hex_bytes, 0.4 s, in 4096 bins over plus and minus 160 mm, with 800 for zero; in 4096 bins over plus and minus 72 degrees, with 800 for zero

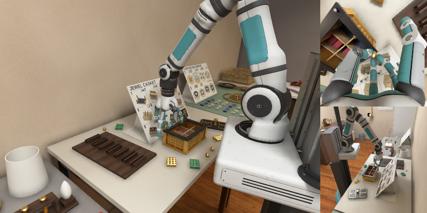R 45 411 853, 0 100 0, -78 0 62, 12, tips 0 -13 146, 89 -29 145, 9 12 146, -9 12 146, -89 -29 145. Base. Camera 518, 2 35 94, 100 -5 0

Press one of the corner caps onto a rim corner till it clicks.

7F67F58D0800800800FFF800800800800800800800800800800800800800800800800800800
